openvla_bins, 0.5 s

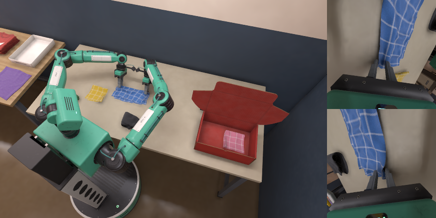R -125 -125 1478, -16 86 49, 25 -45 86, 22. L -323 -180 1508, -15 86 49, -25 44 -86, 22. Base. Camera 2019, 1 -54 -84

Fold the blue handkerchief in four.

137 102 140 128 128 128 52 137 103 139 128 128 128 51 128 128 128
